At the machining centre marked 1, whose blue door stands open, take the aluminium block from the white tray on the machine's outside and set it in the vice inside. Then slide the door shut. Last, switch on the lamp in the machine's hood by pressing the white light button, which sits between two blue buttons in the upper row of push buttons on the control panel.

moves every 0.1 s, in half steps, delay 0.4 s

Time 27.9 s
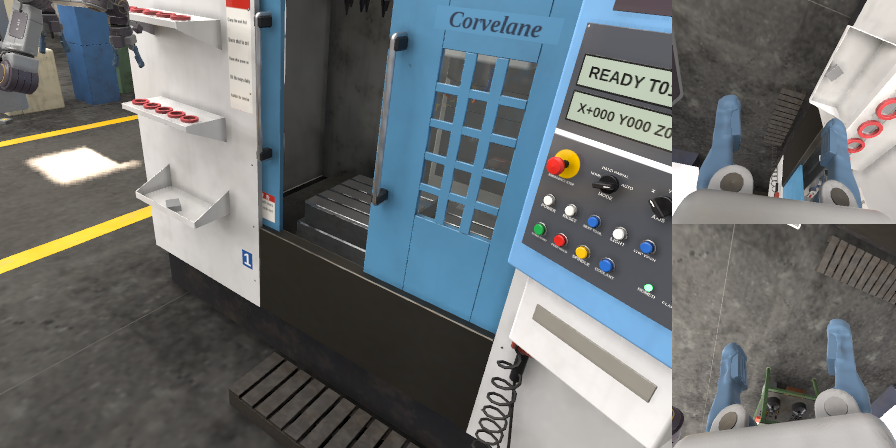C529 R328582662504600508600496497072e268528650 L245582702504600494557503582072e182528714

hold
B500497500
B502491500
B504481499
B505471499
B506461499
B508453499
B510446498
B511441498
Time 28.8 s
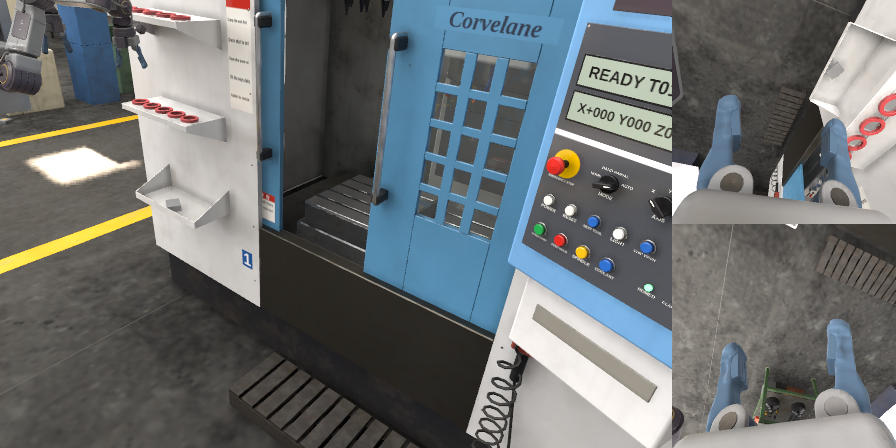C529 R332582659504600508600496497072e271528648 L250582700504600494557503582072e185528713

B512436498
B512432498
B512430498
B512429498
B513430498
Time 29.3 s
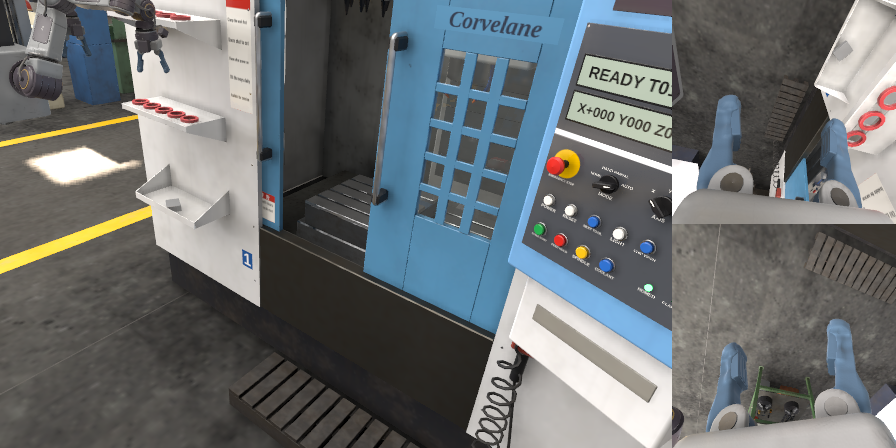C529 R357582646504600508600496496072e293528636 L274582687504600494557503582072e208528701

B512432498
B511436498
B510441498
B510446498
B509453498
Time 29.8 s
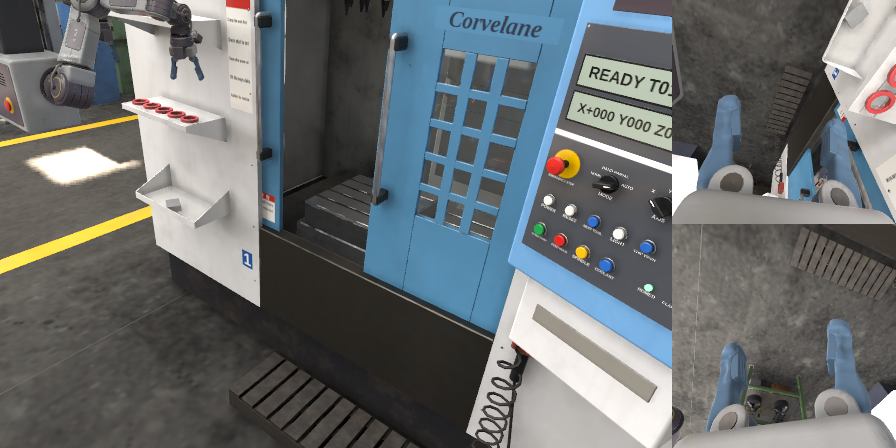C529 R390582628504600508600496495072e326528618 L307582670504600493558503581072e241528684

B507461499
B505471499
B503480499
B502490500
hold
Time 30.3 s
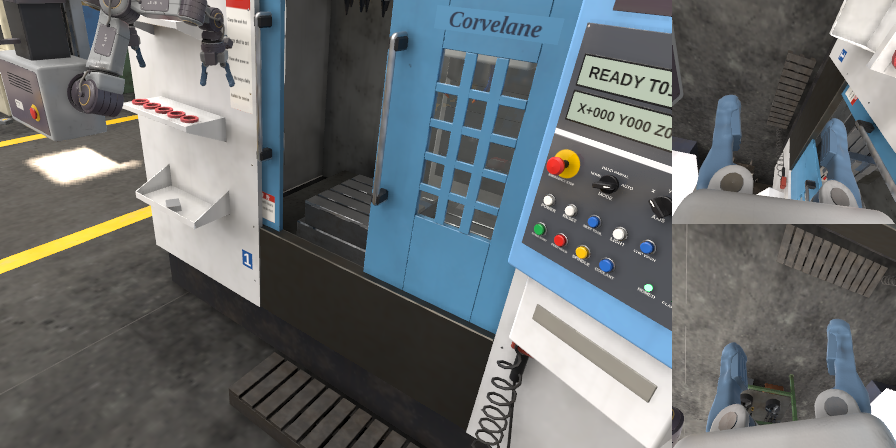C529 R415582613504600508600496495072e353528603 L333582655504600493559503581072e269528670

hold
hold
hold
hold
R500502500 L500502500
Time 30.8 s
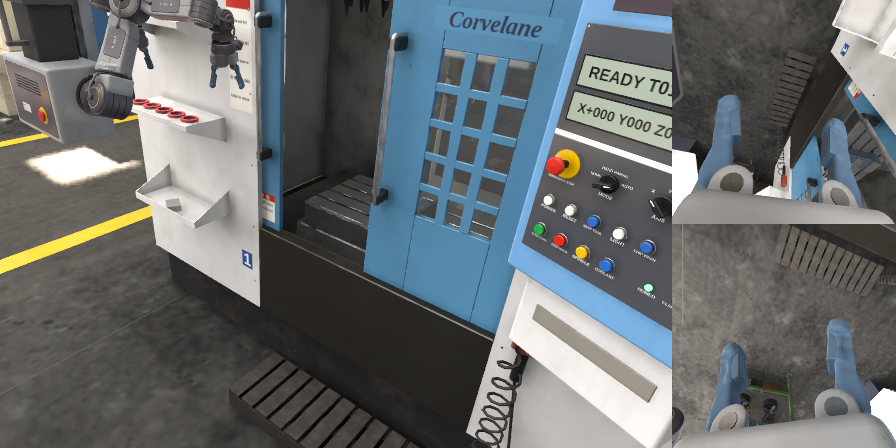C529 R422582610504600508600496495072e361528599 L340582652504600494559503581072e277528665

R500510500e500510500 L500510500e500510500
R500522500e500524500 L500522500e500522500
R500536500e501538497 L500536500e499538498
R500548500e500548500 L500548500e500548500
R500558500e500554504 L500558500e500554504
R500564500e499556510 L500564500e503556508
R500560500e499554506 L500560500e501554506
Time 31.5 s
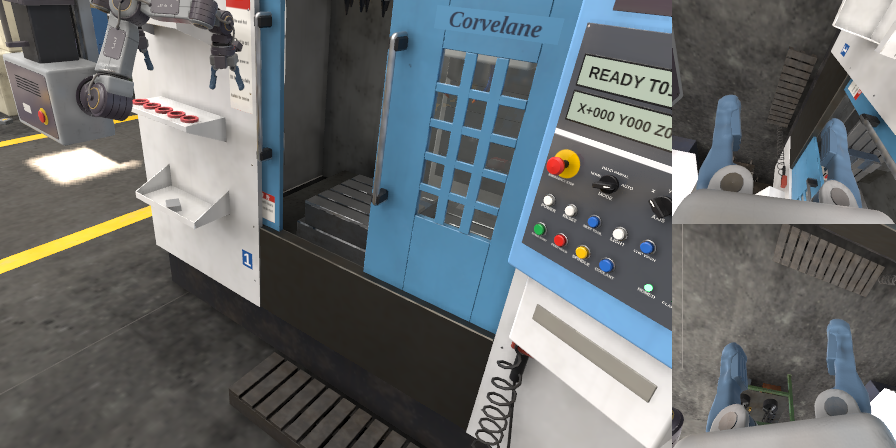C529 R422584610504600508600496495072e361529599 L340584652504600493559503581072e277529666

R500556500e499552503 L500556500e499552503
R500552500e500550500 L500552500e500552500
R500552500e498552501 L500552500e500552500
R500550500e499552498 L500550500e500552500
R500550500e500552500 L500550500e500552500
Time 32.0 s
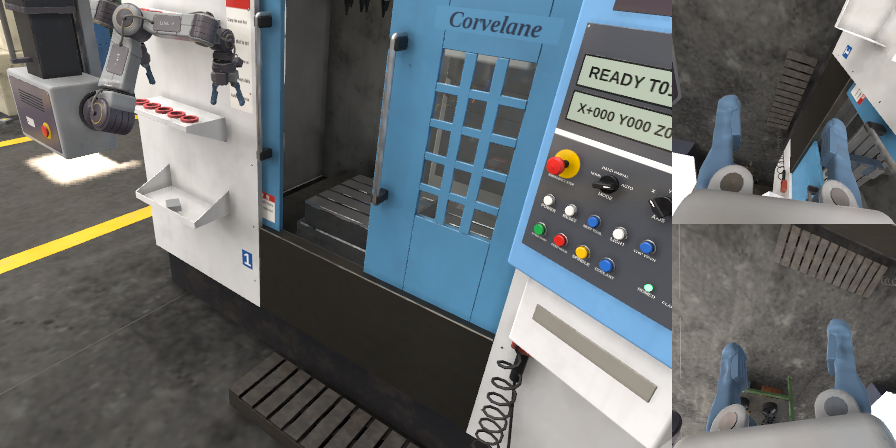C529 R422596610504600508600496495072e361541600 L340596652504600494559503581072e277540667

R500552500e500552500 L500552500e500552500
R500550500e500552500 L500550500e499552498
R500550500e499552498 L500550500e499552498
R500550500e499552498 L500550500e499552498
R500554500e500552500 L500554500e500552500
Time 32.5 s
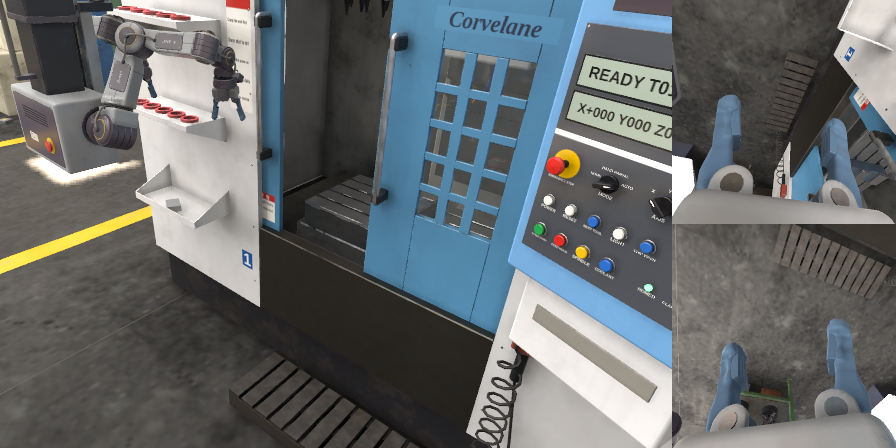C529 R422607610504600508600496495072e361552600 L340607652504600493559503581072e277552667

R500552500e500552500 L500552500e500552500
R500552500e500552500 L500550500e500552500
R500550500e500552500 L500550500e500552500
R500552500e500552500 L500552500e500552500
R500550500e500552500 L500552500e500552500
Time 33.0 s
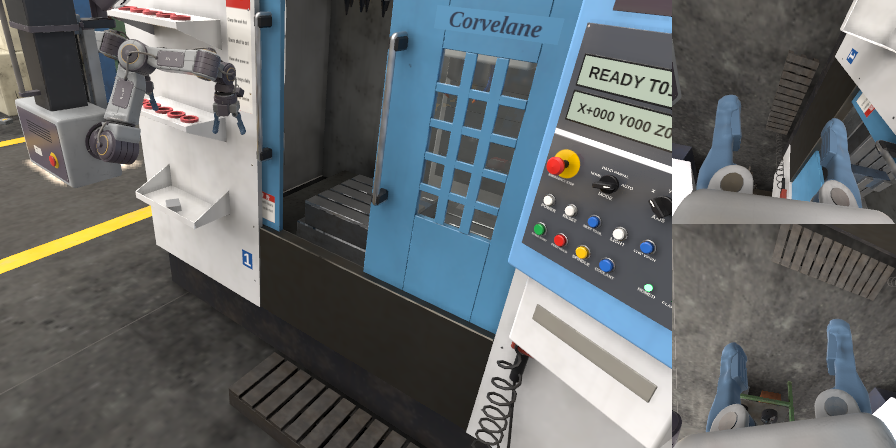C529 R422619610504600508600496495072e361564600 L340619652504600493559503581072e277563667

R500546500e500550496 L500546500e498550497
R500534500e501544490 L500534500e496544490
R500522500e499528491 L500520500e497528492
Re500514496 Le500514496
hold
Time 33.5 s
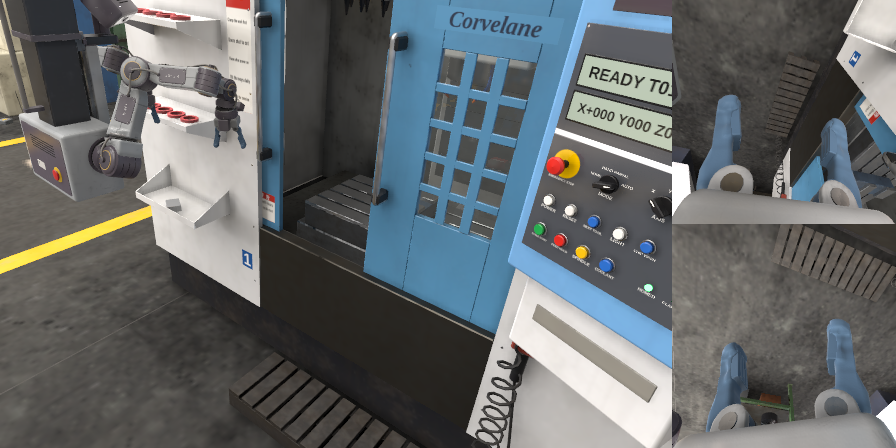C529 R422630610504600508600496495072e361575600 L340630652504600493559503581072e277575667

L500502500
hold
hold
hold
L502516503501502502500
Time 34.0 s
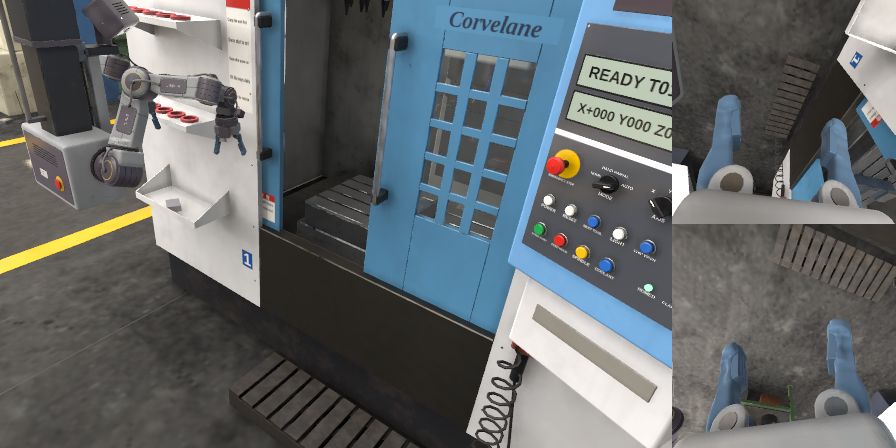C529 R422635610504600508600496495072e361581599 L340634652504600493559503581072e277580665

L503536508502504503500
R500500500 L507564515505508504500
L507588519506510506500
L510606524507512507500
L511618529508514509500
L510622534510514508500
L507624538510514508500
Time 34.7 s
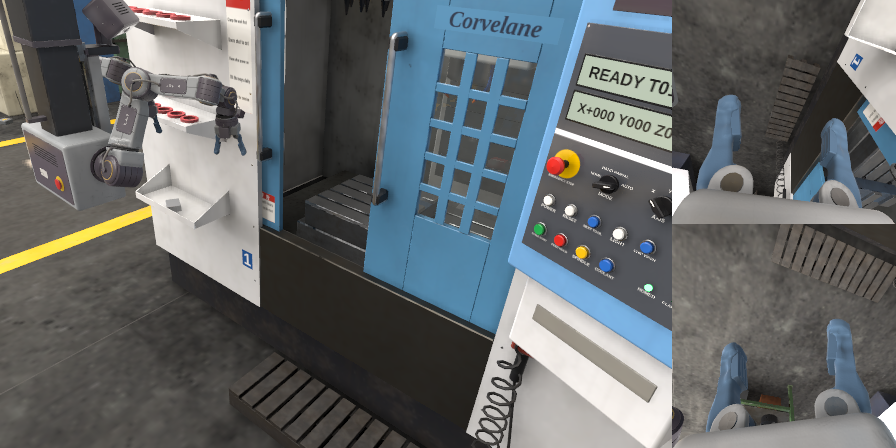C529 R422635610504600508600496495072e361581599 L340640653502600495560503580072e279582667

L506624543510514508500
L505622546510514508500
L503620550511514507500
L501618554511516507500
L499616559511516507500
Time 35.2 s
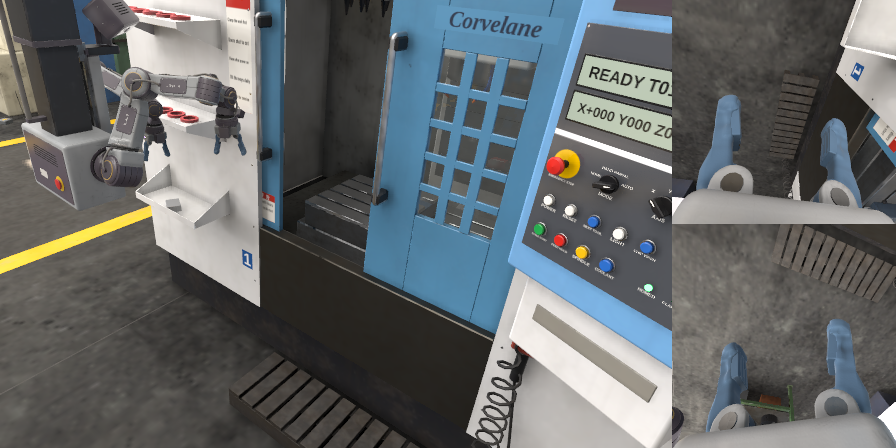C529 R422635610504600508600496495072e361581599 L342665660495600501568503574072e290589673

L498614565511516507500
L495610571513514506500
L491606576513514506500
L487600581513514506500
L484596588513516506500
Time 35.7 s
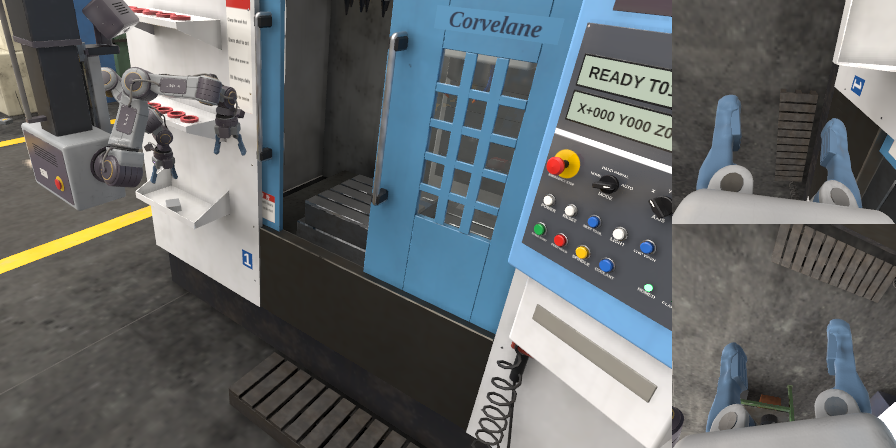C529 R422635610504600508600496495072e361581599 L343694672489599510576502565072e305604677

L480590595513516506500
L477584599513516506500
L473574607513514506500
L470566611513514506500
L467556613514514503500
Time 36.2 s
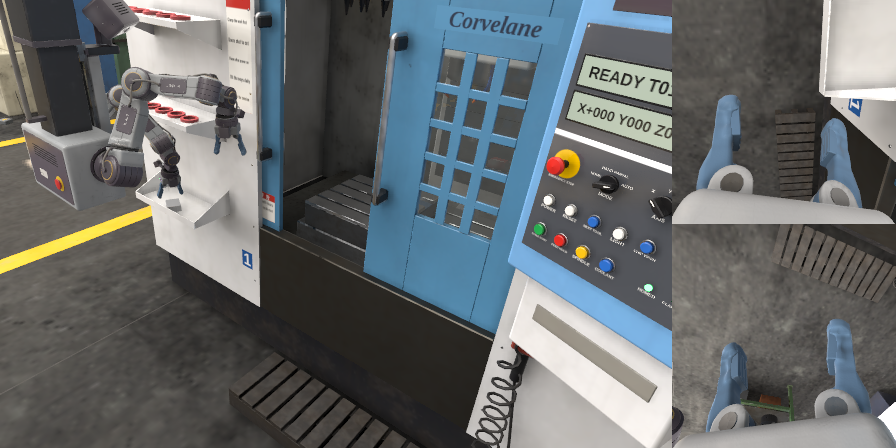C529 R422635610504600508600496495072e361581599 L341715687485597519582502557072e311616679

L466546611514514503500
L468534600512514504500
L472524586511512503500
L479516565508508502500
L485510545506506501500
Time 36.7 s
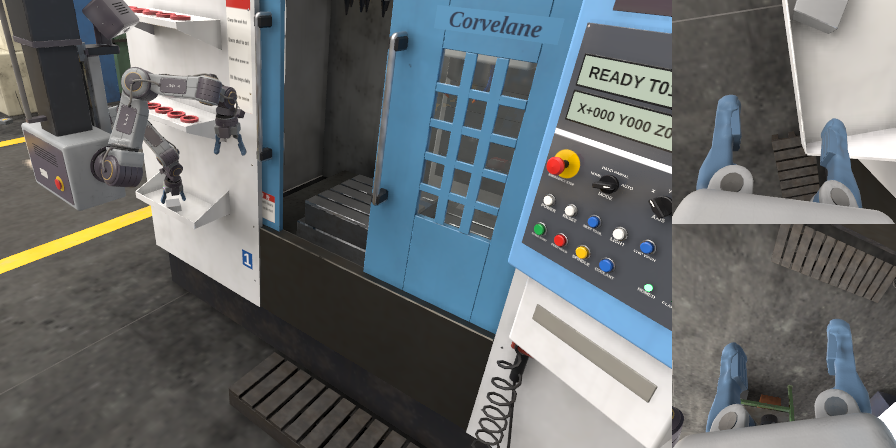C529 R422635610504600508600496495072e361581599 L335731709483594529588501548072e312630684

L493504526
hold
hold
hold
L494506513
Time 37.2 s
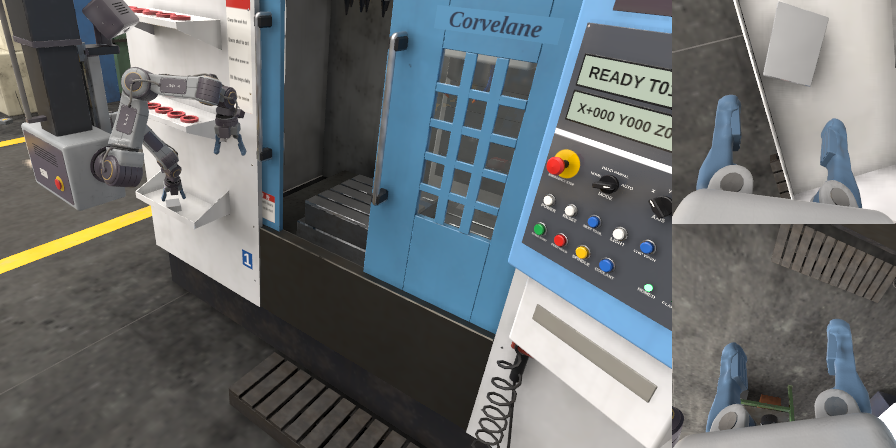C529 R422635610504600508600496495072e361581599 L330737726483592536591500541072e310637688

L488514529502498499500
L477524550
L471532563
L471536563
L476538553
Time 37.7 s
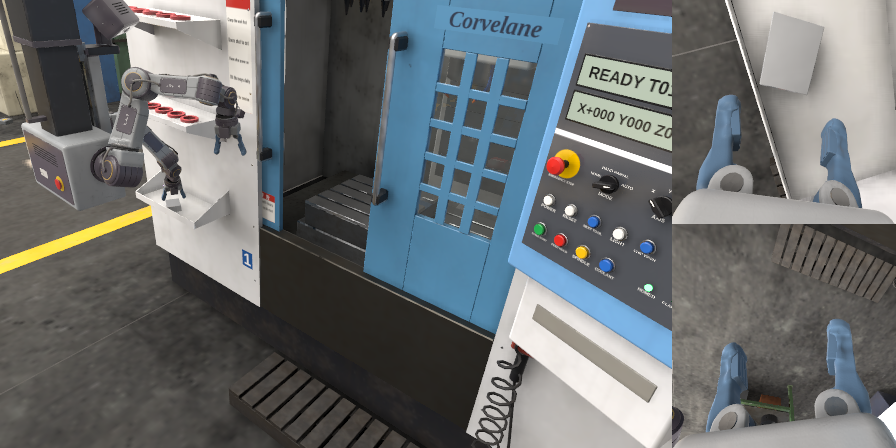C529 R422635609504600508600496495072e361581599 L329738729483591537592500540072e310637689

L485538533
L492540517
L497536507
L499532503
L500520500
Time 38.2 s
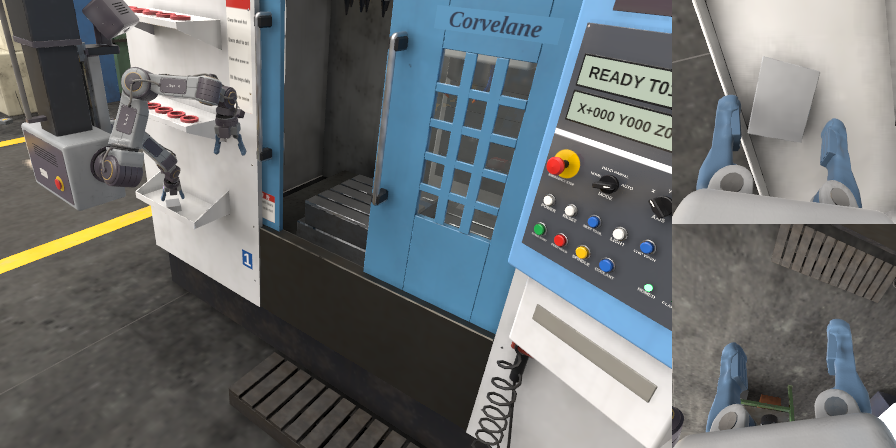C529 R422635610504600508600496495072e361581599 L323745741483591537591500541072e306647693

hold
hold
L502500499500498500500
hold
hold
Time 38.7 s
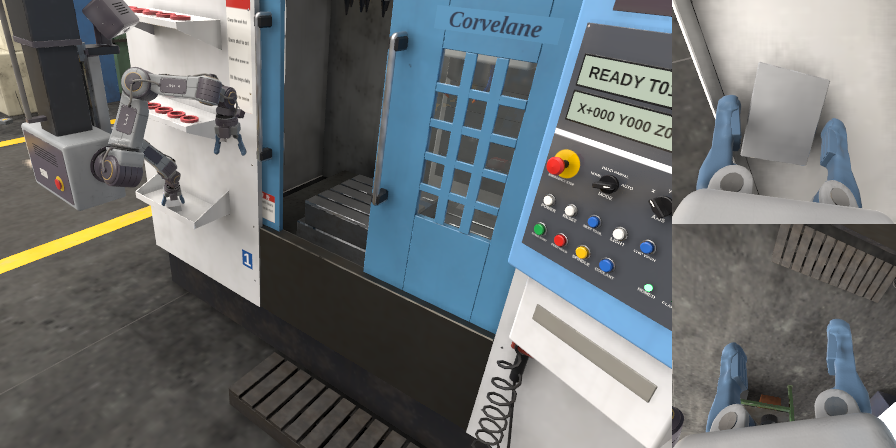C529 R422635610504600508600496495072e361581599 L323752742483591537591500541072e305656692

L500500500
hold
hold
L499500503
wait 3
L500500500500500500460
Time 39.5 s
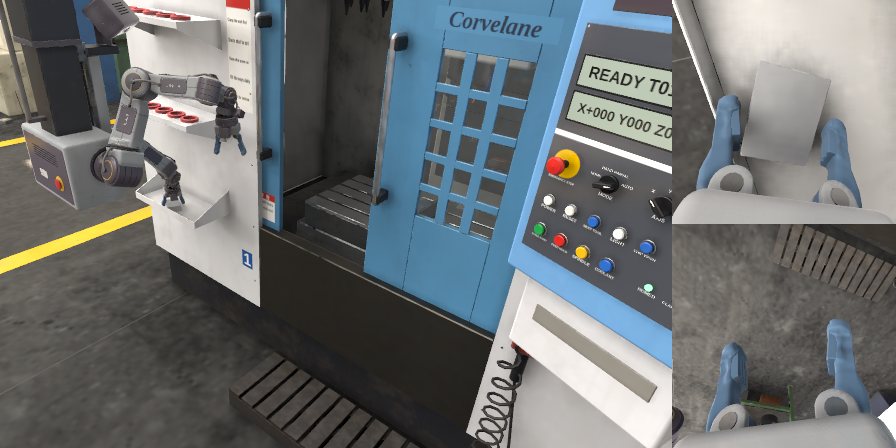C529 R422635610504600508600496495072e361581599 L323752742483591537591500542072e305656691

L500500500500500500460
L500500500500500500460
hold
L500500500500500500460
L500500500500500500490
L500500500500500500490
L500500500500500500490
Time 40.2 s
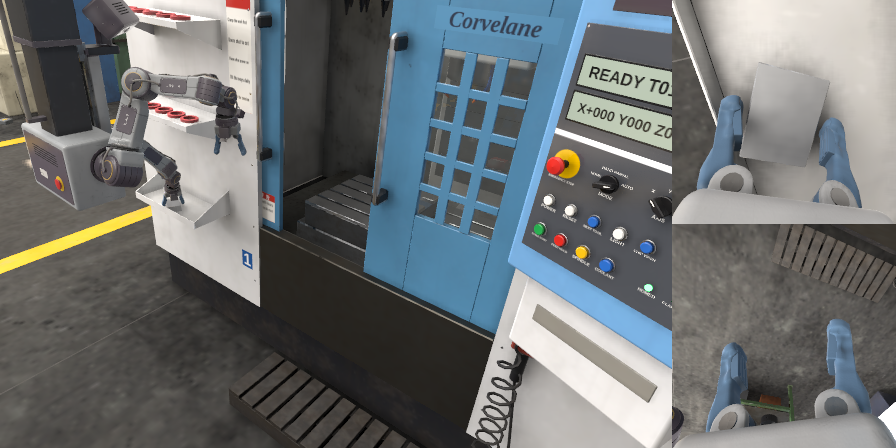C529 R422635610504600508600496495072e361581599 L323752743483591537591500542065e305656692

L500498500
L500484500
L500466500500502500500
L497442499500508500500
L491426494500516500500
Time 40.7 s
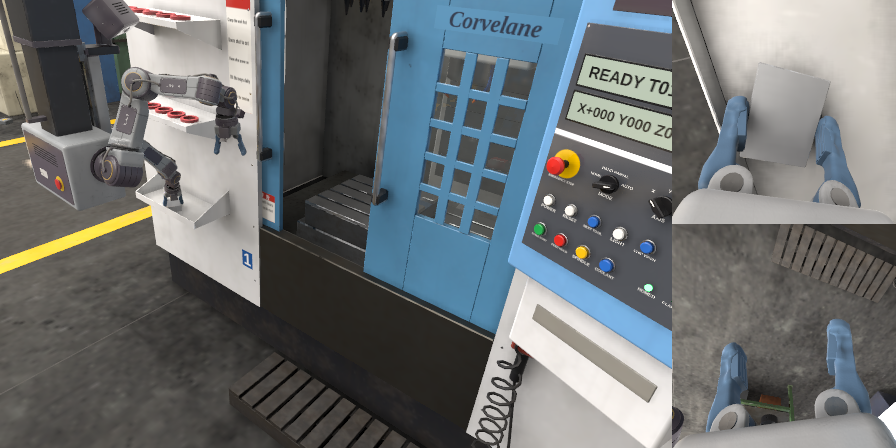C529 R422635610504600508600496495072e361581599 L323752743483591537591500542059e305656692

L478430481499528498500
L465444467497536499500
L453460456498542501500
L450470451498542501500
L448474448498544501500
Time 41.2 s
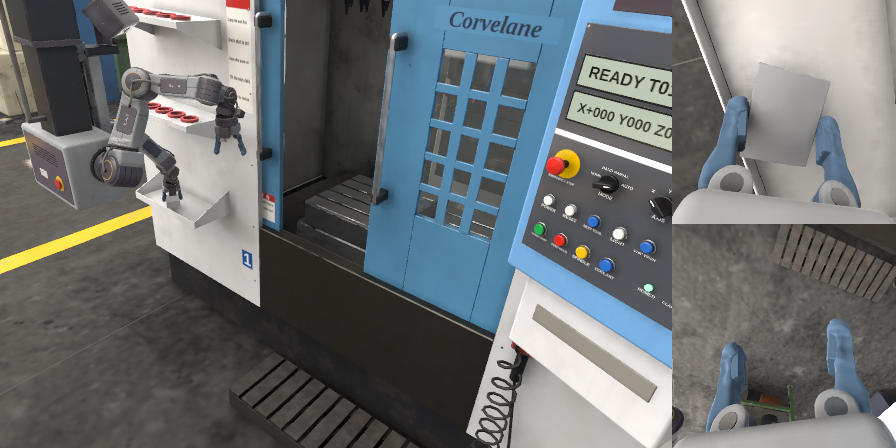C529 R422635610504600508600496495072e361581599 L322744742485591538593500538059e305646694

L448476448498544501500
L448472450498544501500
L450466451498544501500
L454458453498544501500
L461452456498544501500
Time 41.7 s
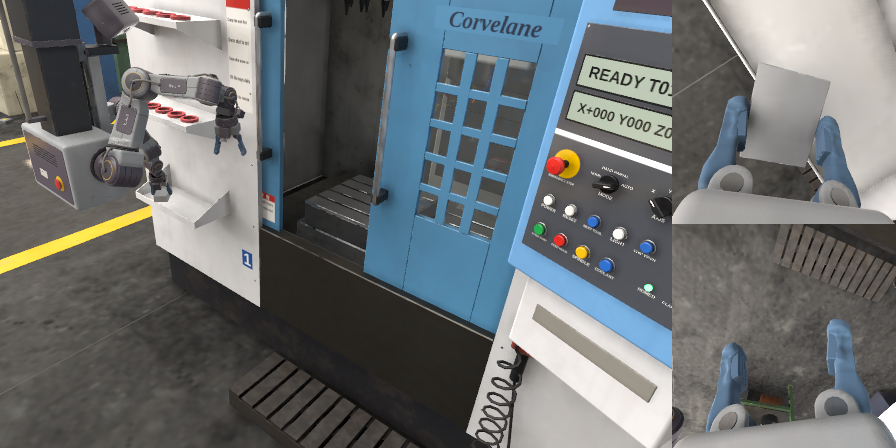C529 R422635609504600508600496495072e361581599 L313735733497592540600499509059e300627696

L468444461498544501500e468438487
L475436468498544501500
L485428476498544501500
L493424485500544500500
L502422492500544500500
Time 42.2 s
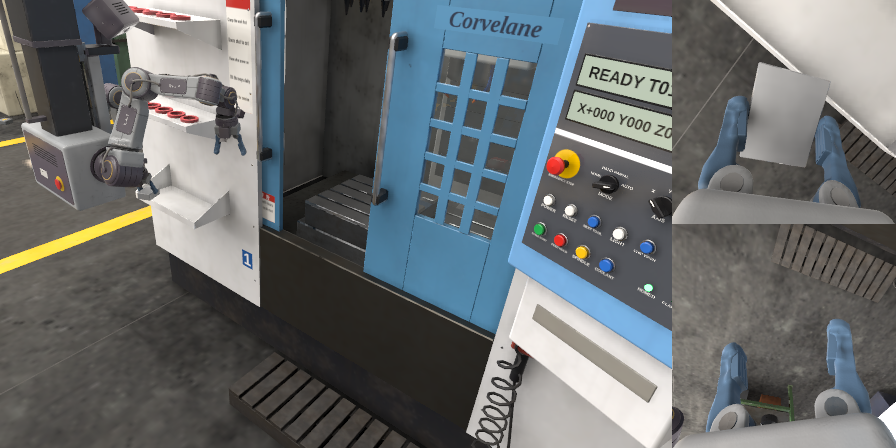C529 R422635609504600508600496495072e361581599 L303727722510592538597500475059e294615696

L505422497500544500500
L510424501498544501500
L515428505498542501500
L515436505498538501500
L513446506500532500500
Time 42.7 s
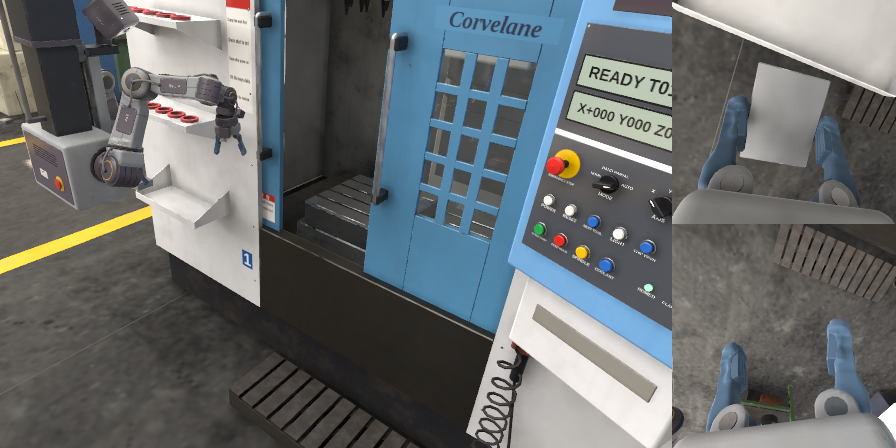C529 R422635609504600508600496495072e361581599 L300712717521592532584500445059e284600691

L510460505500524500500
L508472505500516500500
L504484502
hold
L500496500
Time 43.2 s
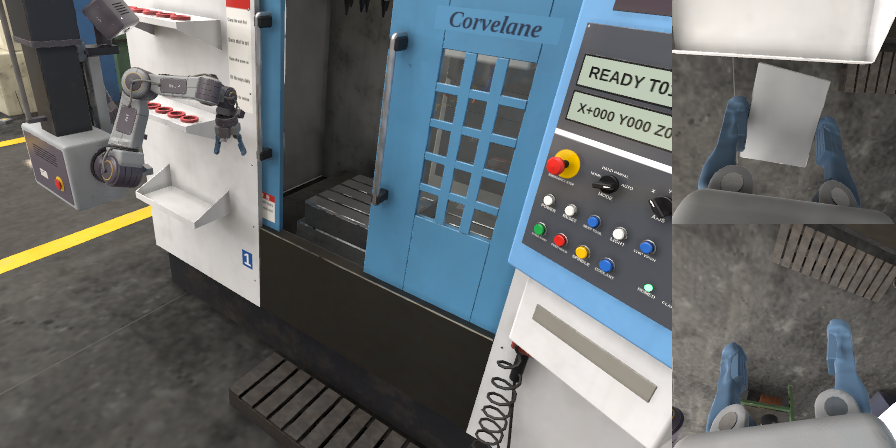C529 R422635609504600508600496495072e361581599 L302697717529593523564499423059e276590684

hold
hold
B500498498
B499491493
B497481486
B495470478
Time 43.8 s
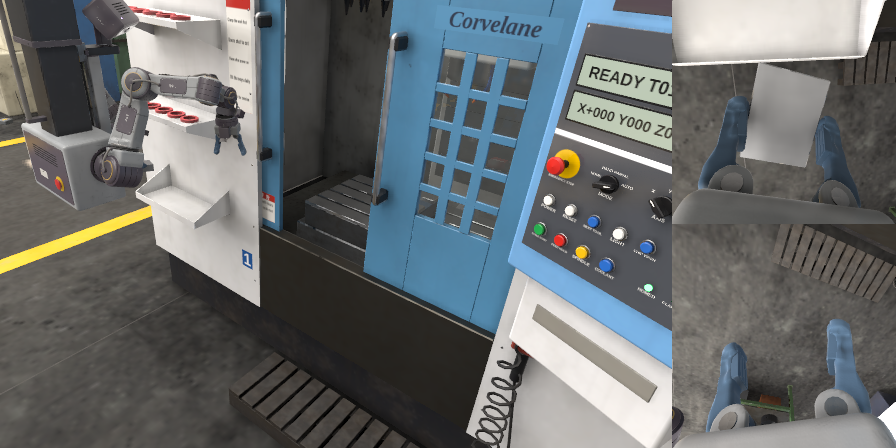C529 R422635609504600508600496495072e361581599 L303694718530593521558499419059e274588682

B494460470
B493451464
L502498499502500499500 B492443459
B490438454
B489434451
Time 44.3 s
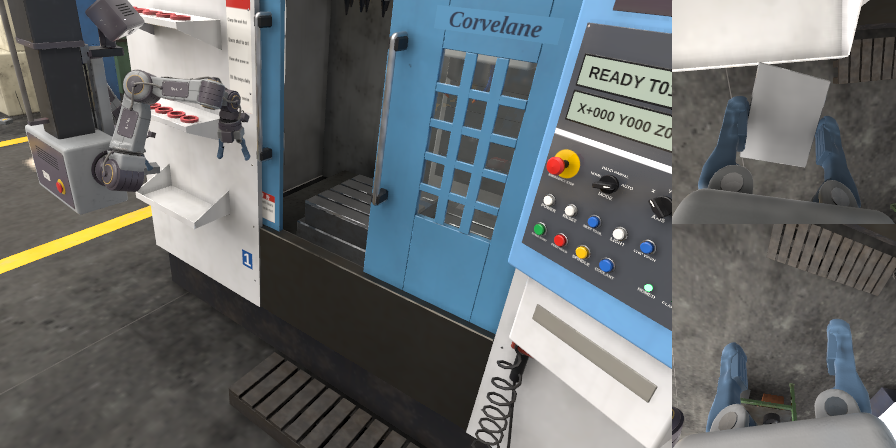C529 R428635597505600508599496490072e366581591 L314694711531593519554499416059e282588678

B488432449
B488430448
B488431449
B489434451
B490438454
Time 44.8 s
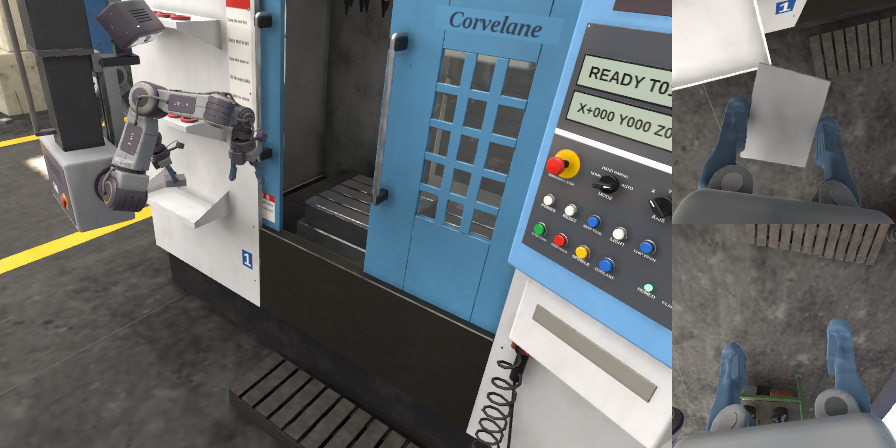C529 R446635552506600507597496474072e383581558 L352694683534593515540500408059e313588656

B491444457
B492450463
B494459469
B495468476
B497478484
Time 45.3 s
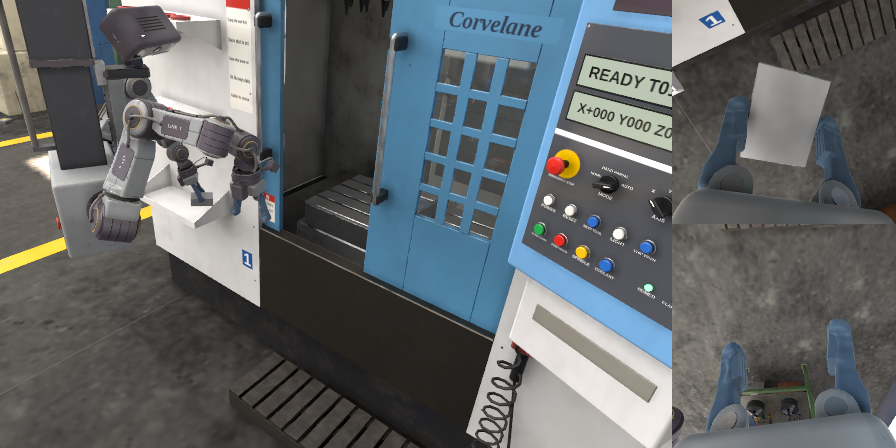C529 R456635499507600506590496457072e396581516 L388694644536593508523500403059e345588625

B499489492
hold
hold
hold
hold
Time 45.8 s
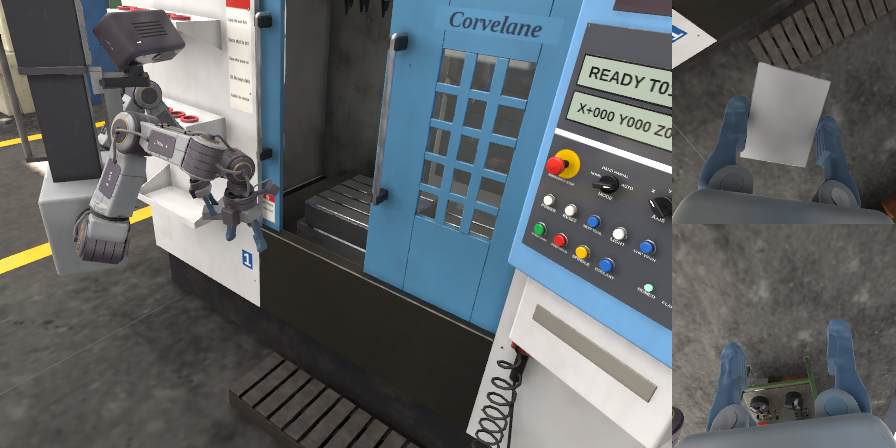C529 R458635471508600505586496449072e399581491 L403694622537593505514500401059e360588605

hold
hold
B501500500
B504502498
B509505495
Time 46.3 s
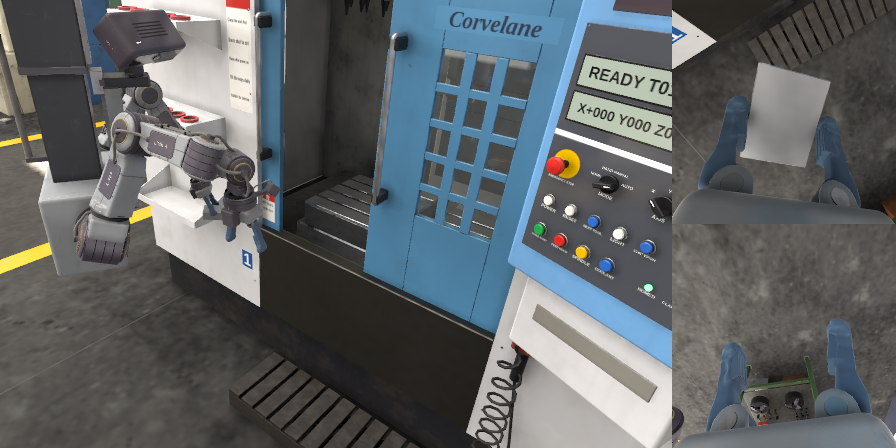C529 R458635472508600505586496449072e399581490 L403694623537593505514500401059e361588604

B516509492
B523512489
B530515486
B536518483
B542522481
B547524478
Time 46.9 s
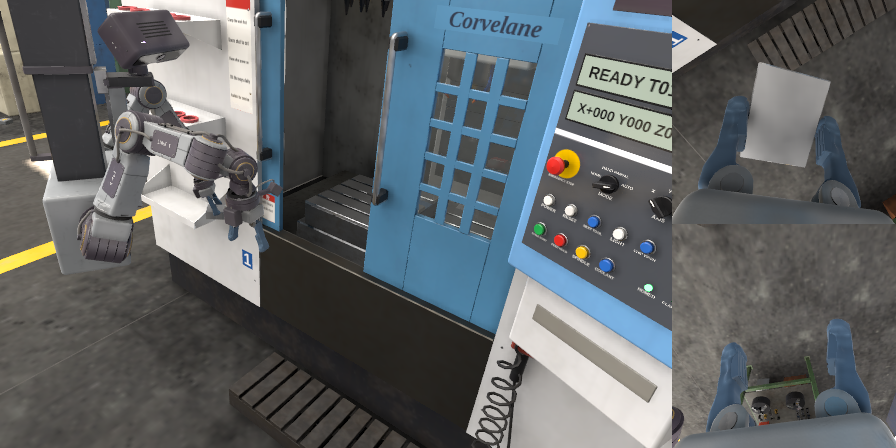C529 R460635473508600505585496448072e401581493 L406694625537593505513500401059e364588607

B551526476
B555528473
B559530472
B562531470
B565532470
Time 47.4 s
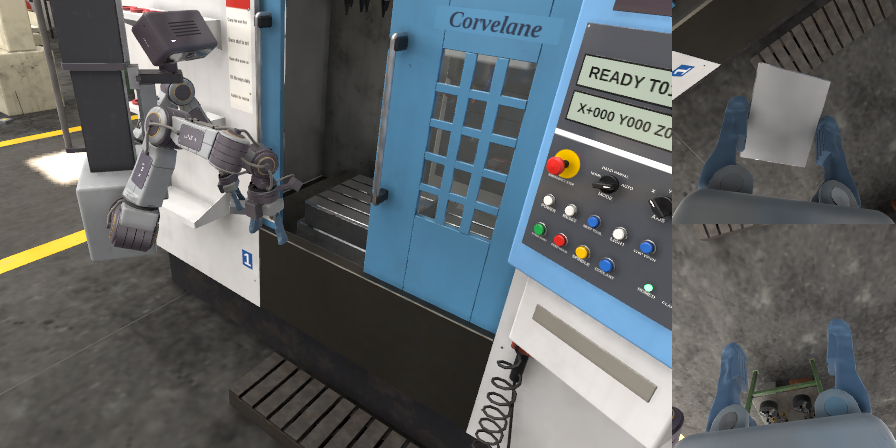C529 R470635483508600505582496443072e413581506 L427694638537593502506500400059e383588623

B567533469
B567533468
B567533468
B567533468
B566533469
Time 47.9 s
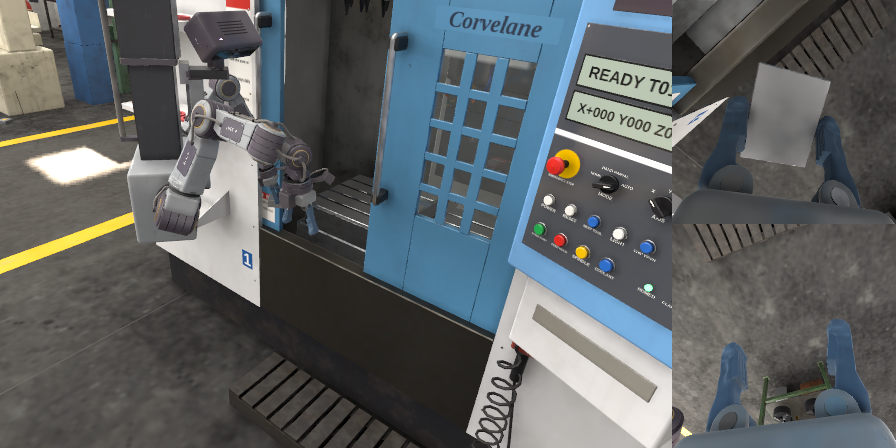C529 R488635497508600504576496435072e434581525 L461694655537593498496500400059e416588644

B564532470
B561531471
B558529472
B554527474
B550525477
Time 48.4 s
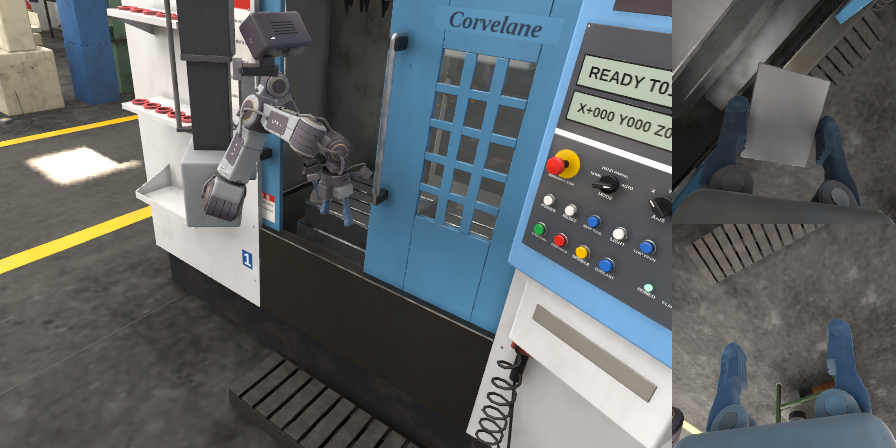C529 R510635510509600503568496426072e459581544 L501694670537593494485500401059e456588665

B545523479
B539520481
B534517484
B528514487
B521511490
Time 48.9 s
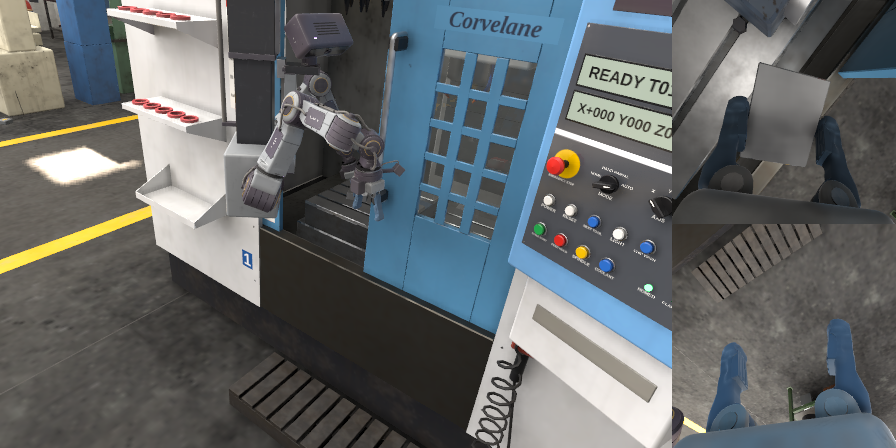C529 R530635519509600502560496420072e483581558 L537694679536593490475500403059e491588678

B514508493
B507504496
hold
hold
hold
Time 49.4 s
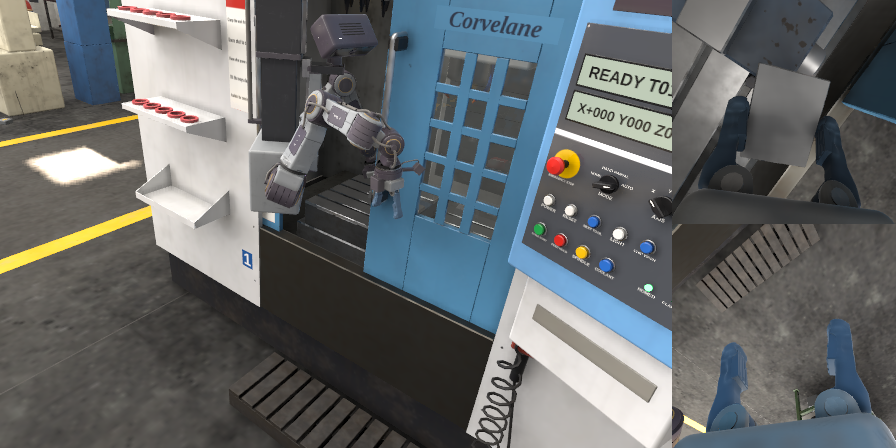C529 R542635523509600501556496417072e497581565 L557694683536593489470500405059e511588684

hold
hold
hold
L512498511500504500500
L528500525499510498500
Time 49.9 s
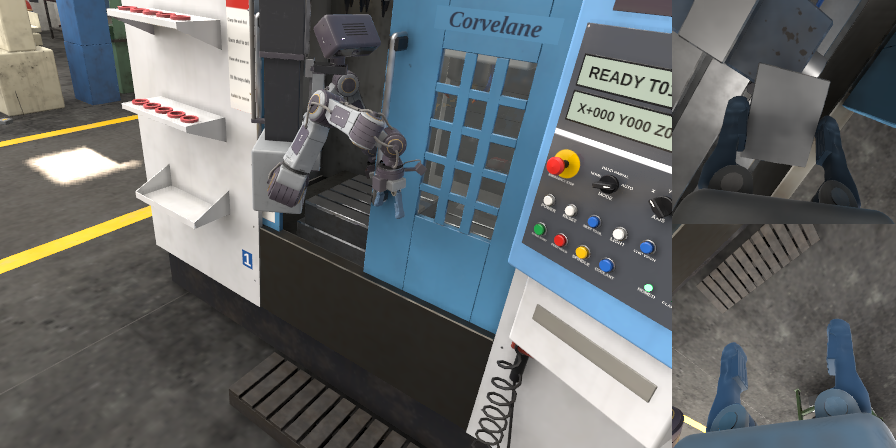C529 R542635523509600501555496417072e498581565 L559694683536593488469500405059e513588685

L551502548499518498500
L569504565498524497500
L582506578500530496500
L585506583500532496500
L579504578500530496500
L569502568500524496500
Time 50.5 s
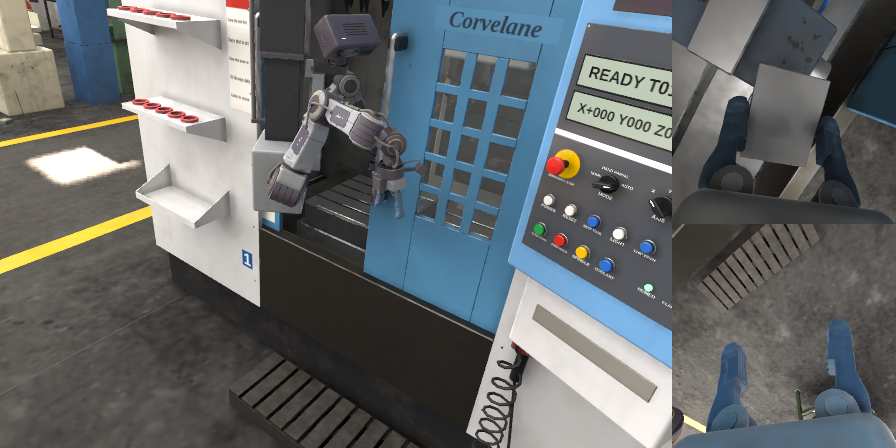C529 R543635523509600501555496417072e498581565 L563694686535593486464499407059e515590688

L551502548500518496500
L536500532501512497500
L521500518
hold
L502498503
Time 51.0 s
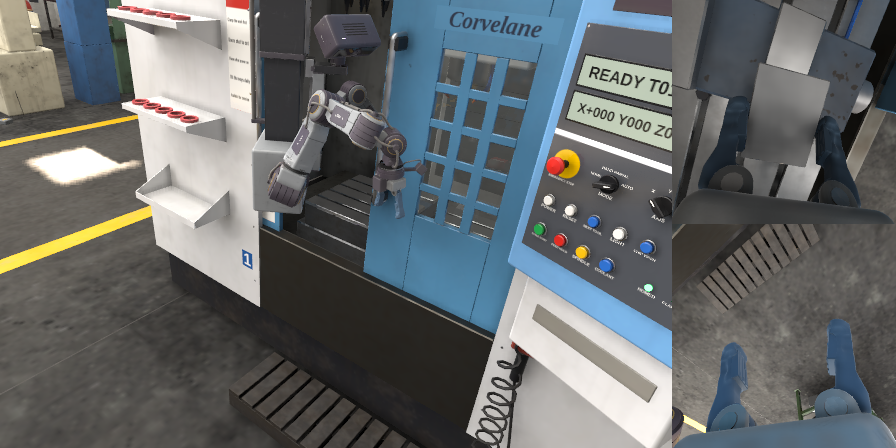C529 R543635523509600501555496417072e498581565 L581696703533592477444499417059e522602700

hold
hold
hold
hold
hold
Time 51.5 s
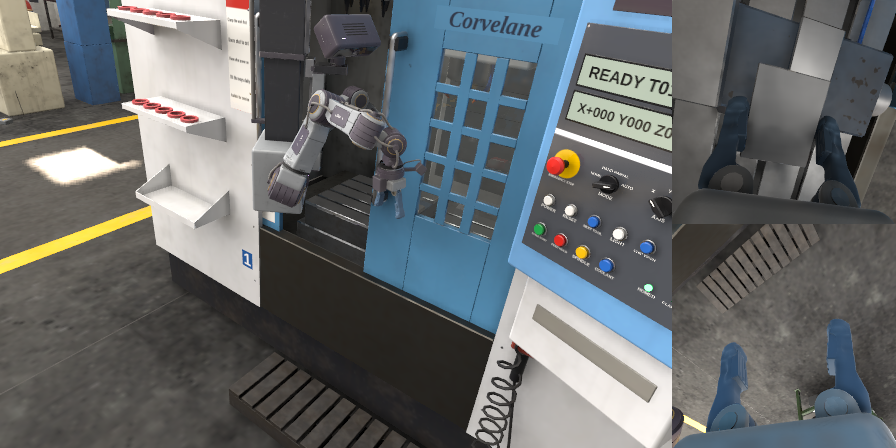C529 R543635523509600501555496417072e498581565 L585696707532591476440500420059e524606702

L499498498
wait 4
L515502502
L530508502
L550514504
L561520504499502498500
L561522504
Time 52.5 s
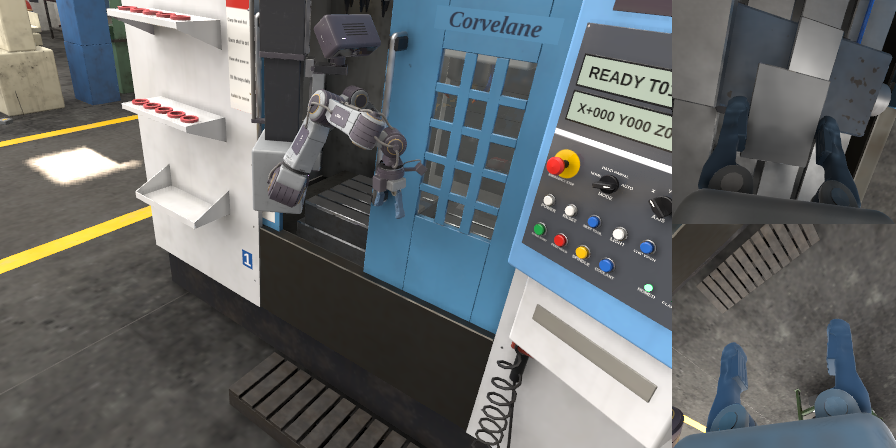C529 R543635523509600501555496417072e498581565 L585696707532591476440500420059e524606702

L553522502
L534524502
L520526502
L508528502
L504526500
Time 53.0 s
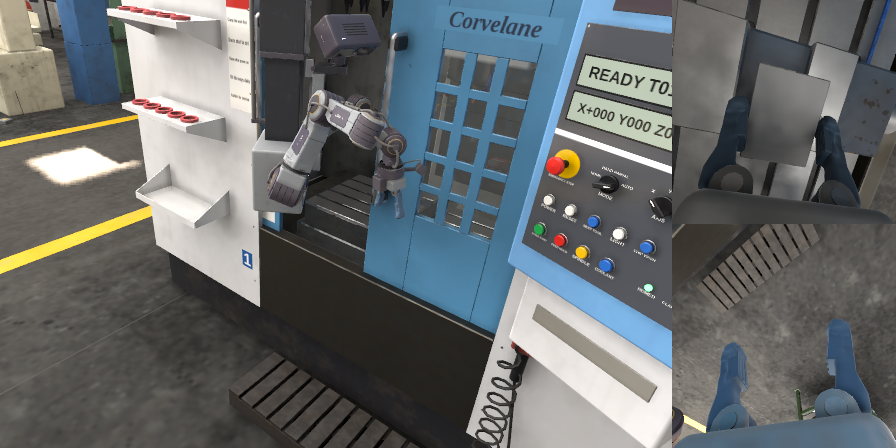C529 R543635523509600501555496417072e498581565 L595700707532591475439499421059e529615703

L502524499
L501522502
L501514502
hold
hold
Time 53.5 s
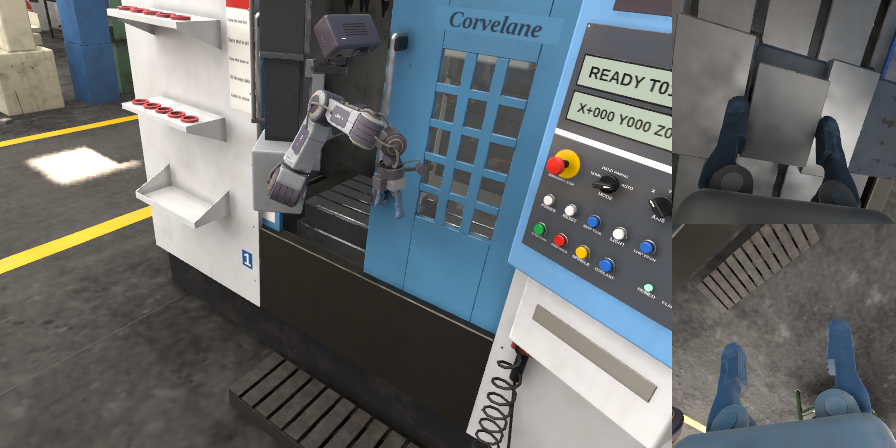C529 R543635523509600501555496417072e498581565 L600706708532591475439500420059e532623703

hold
L500500500500500500513
hold
hold
hold
L498500501
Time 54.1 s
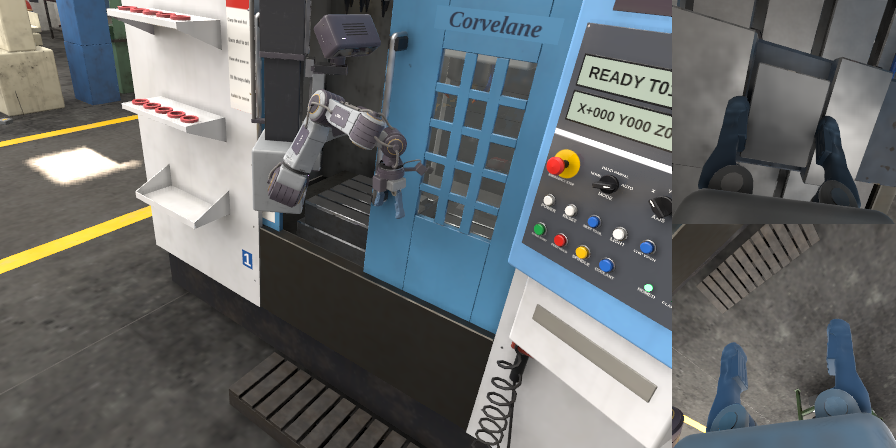C529 R543635523509600501555496417072e498581565 L600709708533591475439500420059e533625703

L497486502
L493470504500498500500
L484450508501492502500
L471440511501484502500
L463442512500474504500
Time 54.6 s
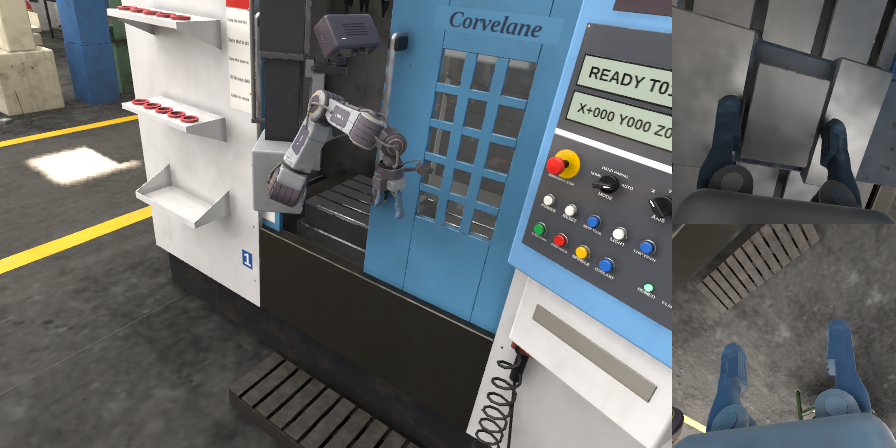C529 R543635523509600501555496417072e498581565 L600709708533591475439500420072e533625703

L455454512501464506500
L453464511503458508500
L451466512503456508500
L451468512503458505500
L453470511503460505500
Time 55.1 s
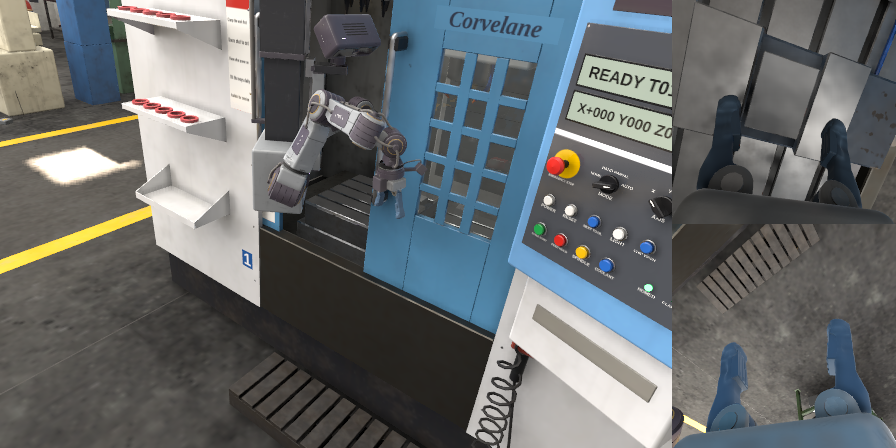C529 R543635523509600501555496417072e498581565 L596699709534591478446500416072e529614703

L459474509503466505500
L467478507501472506500
L475484506500478504500
L483488503499484503500
L489494502
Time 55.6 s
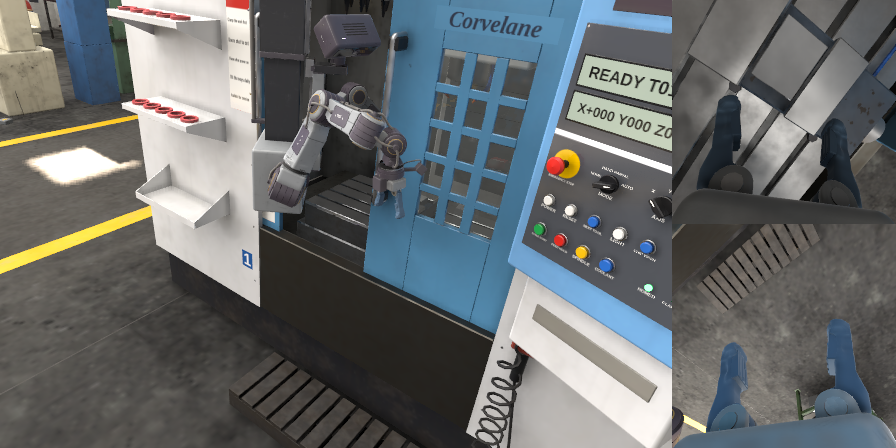C529 R543635523509600501555496417072e498581565 L585692712536593491475500403072e521601700

hold
hold
hold
hold
B498496504
